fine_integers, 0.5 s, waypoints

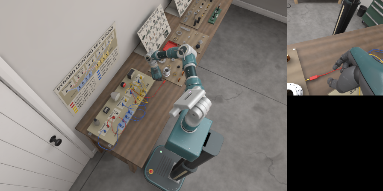R 390 -466 92, -13 -30 -94, -66 74 -15, 12, tips 15 28 124, 15 67 125, 7 44 74, -10 40 66, -21 39 60. Base. Camera 104 392 1482, 21 -41 -89, -88 -48 2
38984,-46611,9178,9947,-27156,3609,1242,1502,2777,12444,1496,6653,12550,665,4383,7370,-992,3991,6601,-2106,3926,5980,0,0,0

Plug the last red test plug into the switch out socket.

38118,-49747,975,11795,-22531,4029,1279,1517,2757,12448,1496,6688,12534,657,4403,7308,-998,3982,6595,-2077,3930,5990,-5,0,-1
